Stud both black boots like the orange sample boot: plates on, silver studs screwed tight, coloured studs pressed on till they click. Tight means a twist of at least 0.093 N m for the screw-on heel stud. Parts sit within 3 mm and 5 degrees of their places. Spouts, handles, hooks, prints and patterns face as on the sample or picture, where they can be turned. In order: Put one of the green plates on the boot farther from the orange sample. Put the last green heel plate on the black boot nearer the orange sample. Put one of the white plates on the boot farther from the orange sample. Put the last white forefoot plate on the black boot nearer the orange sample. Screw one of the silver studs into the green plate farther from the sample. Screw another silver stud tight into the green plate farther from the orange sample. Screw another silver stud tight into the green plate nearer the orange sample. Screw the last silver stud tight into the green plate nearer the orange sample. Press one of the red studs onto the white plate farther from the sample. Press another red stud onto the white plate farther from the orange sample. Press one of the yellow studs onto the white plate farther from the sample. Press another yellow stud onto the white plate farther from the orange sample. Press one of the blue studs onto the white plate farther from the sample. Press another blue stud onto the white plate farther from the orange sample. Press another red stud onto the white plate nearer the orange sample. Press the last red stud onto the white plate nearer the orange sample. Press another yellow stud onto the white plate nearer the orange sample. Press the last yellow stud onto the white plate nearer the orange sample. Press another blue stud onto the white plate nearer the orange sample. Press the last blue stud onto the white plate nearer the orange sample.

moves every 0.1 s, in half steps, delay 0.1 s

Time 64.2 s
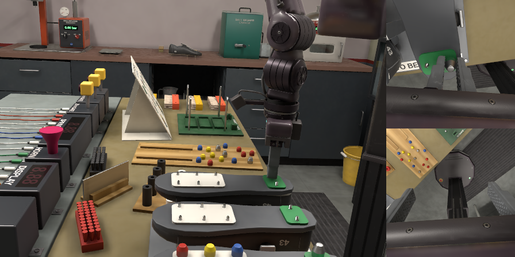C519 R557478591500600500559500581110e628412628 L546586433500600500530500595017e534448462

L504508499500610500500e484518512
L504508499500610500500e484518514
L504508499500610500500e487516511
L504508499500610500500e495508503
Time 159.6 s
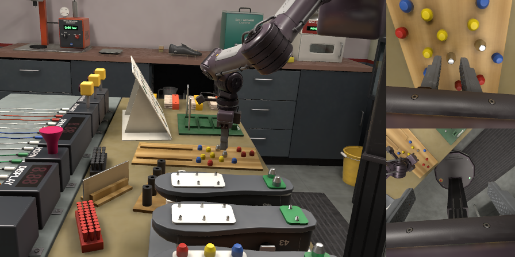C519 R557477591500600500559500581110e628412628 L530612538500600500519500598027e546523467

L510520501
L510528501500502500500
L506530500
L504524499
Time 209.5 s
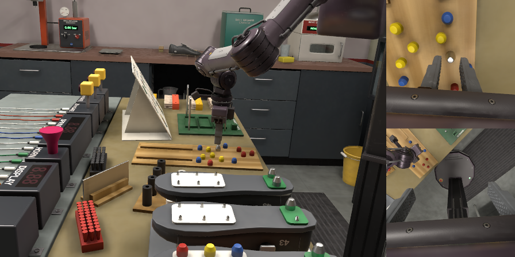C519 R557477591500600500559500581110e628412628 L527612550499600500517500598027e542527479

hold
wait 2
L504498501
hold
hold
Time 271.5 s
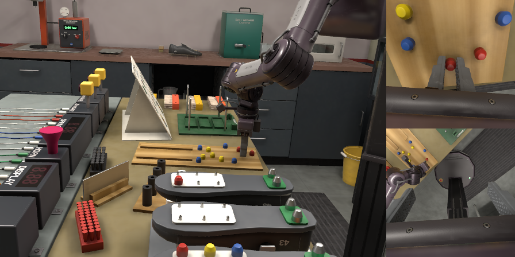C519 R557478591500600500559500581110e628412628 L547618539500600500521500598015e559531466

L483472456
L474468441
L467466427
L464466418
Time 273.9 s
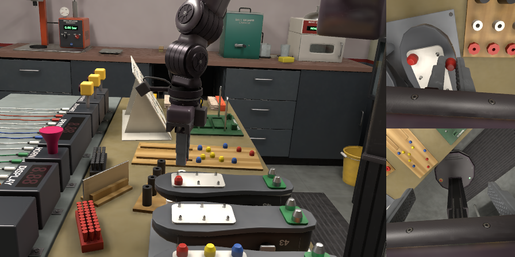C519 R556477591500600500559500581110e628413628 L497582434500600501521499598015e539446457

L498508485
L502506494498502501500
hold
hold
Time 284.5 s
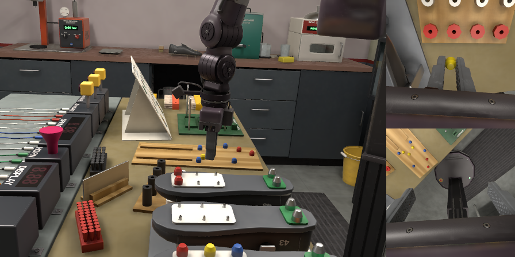C519 R557477591500600500559500581110e628412628 L514589459500600500522500598016e541446456

L482472402
L484476403e492514498
L487480410
L488488420
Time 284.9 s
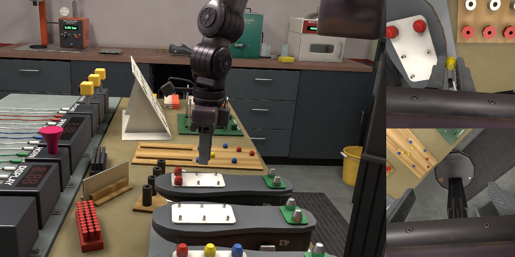C519 R557478591500600500559500581110e628412628 L509582437500600500522500598016e542443456

L490500437
L496508453
L499512473
L503512490
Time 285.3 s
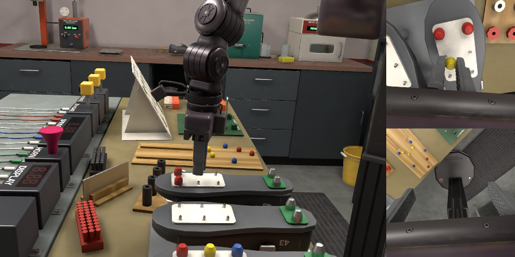C519 R556478591500600500559500581110e628412628 L506582422500600500522500598016e542447454

L504508499
hold
hold
hold
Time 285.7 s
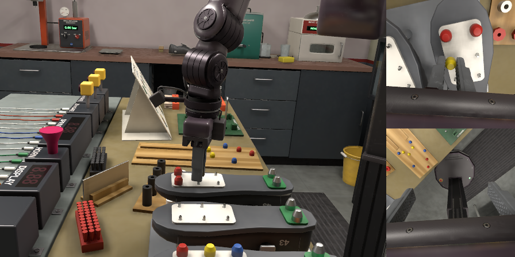C519 R556478591500600500559500581110e628412628 L506584421500600500522500598016e542449453

L506502500500502500500
L508506500
L506510500
L504510501
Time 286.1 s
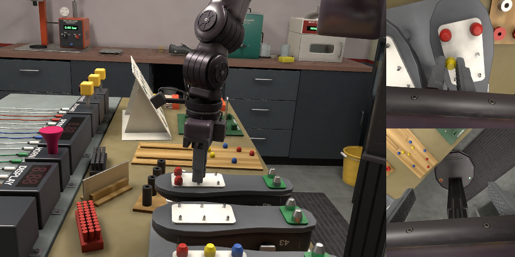C519 R557478591500600500559500581110e628412628 L506585421500600500522500597016e542449453

L506514502
L506518502
L504514499
hold
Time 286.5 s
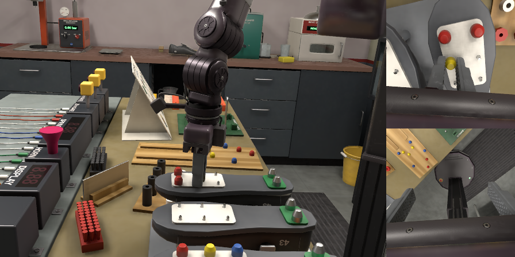C519 R557477591500600500559500581110e628412628 L506587421500600500522500597016e541451452

hold
hold
L504502499
L504496499
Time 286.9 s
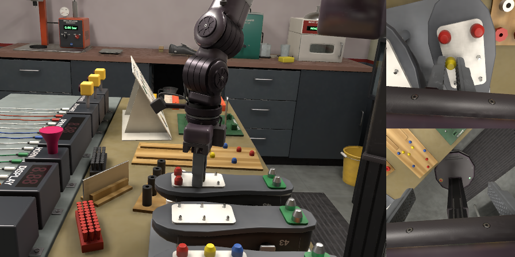C519 R557478591500600500559500581110e628412628 L506587421500600500522500597016e541452452

hold
hold
hold
L504496499500500500512
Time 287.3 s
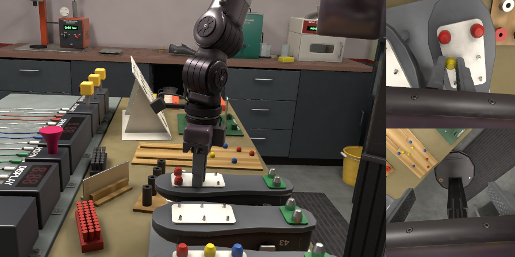C519 R556478591500600500559500581110e628412628 L506587421500600500522500597016e541451452

hold
hold
hold
hold
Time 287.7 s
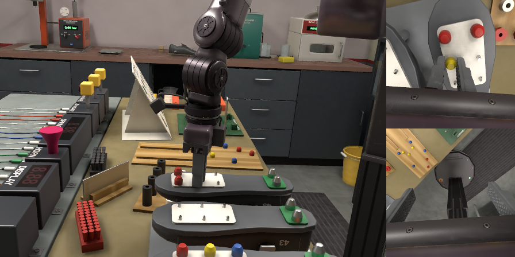C519 R556477591500600500559500581110e628412628 L506586421500600500522500598024e542451452

hold
hold
Le503522488
Le508522484
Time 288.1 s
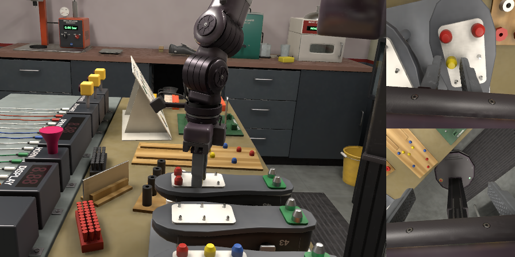C519 R557478591500600500559500581110e628412628 L506586421500600500522500598028e542451452

Le511524482
Le511524482
L506498502e508524484
L506488502500498500500e504514491
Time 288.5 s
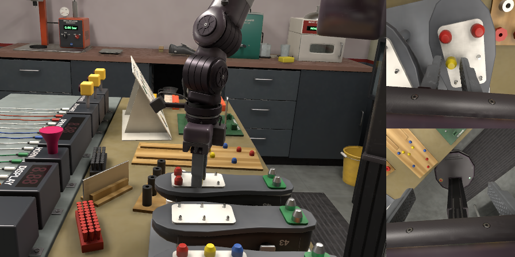C519 R557477591500600500559500581110e628413628 L506586421500600501522500598028e545451449

L505476503500496500500
L506460510498492499500
L505448522498490499500
L507444545500490500500
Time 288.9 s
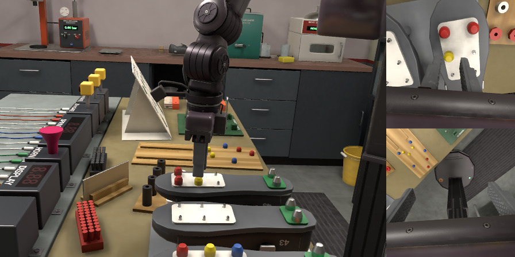C519 R556478591500600500559500581110e628412628 L507579422500600500517500599028e548447449

L511450567500490500500
L511466586500488500500
L511484598500488500500
L512502603500490500500
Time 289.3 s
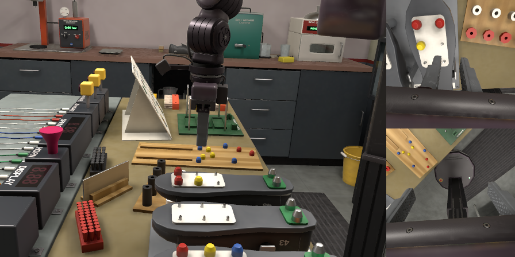C519 R557478591500600500559500581110e628412628 L508570439500600500508500600028e553436452

L512514603500490500500
L513522601500488500500e470536494
L511528600502488501500e465548493
L513534599502488501500
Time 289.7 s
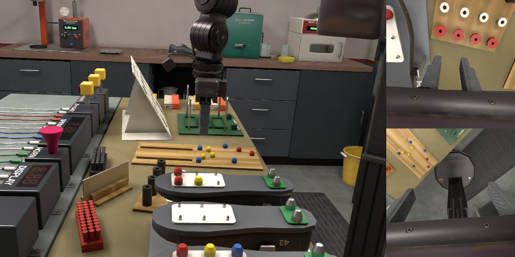C519 R556477591500600500559500581110e628412628 L509573462500600500499500600028e552437452

L513536599500490500500
L512538596500490500500
L512540594500488500500
L511544592500488500500
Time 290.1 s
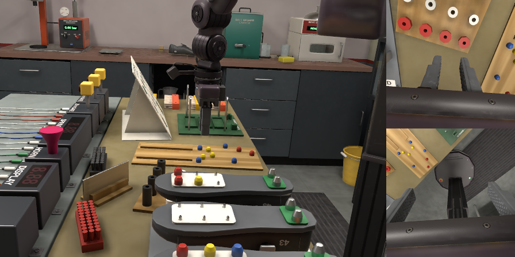C519 R557478591500600500559500581110e628412628 L511582484500600500490500600028e546450449

L512546590500488500500
L511548592499490502500
L512552590499490502500
L512554590500488500500
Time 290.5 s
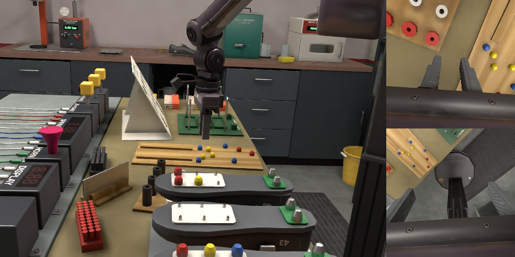C519 R556478591500600500559500581110e628412628 L512592504500600500481500598028e542478447

L512554590500488500500
L514554582500490500500
L512550571500490500500
L508542556499488502500
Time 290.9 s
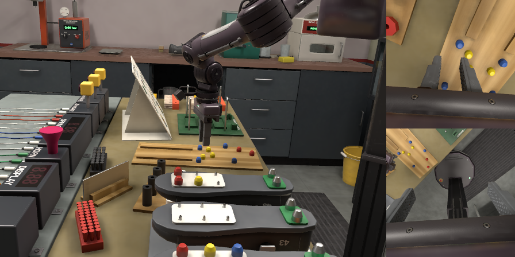C519 R556478591500600500559500581110e628412628 L514604523500600500472500596028e542507456

L506536539501488502500
L507526522502492501500
L505516512500494500500
L503510505
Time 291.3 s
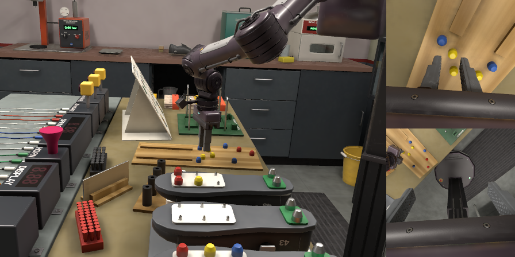C519 R557478591500600500559500581110e628412628 L514611530500600500465500594028e543517464

L504504501
hold
hold
L502510499
L501520498
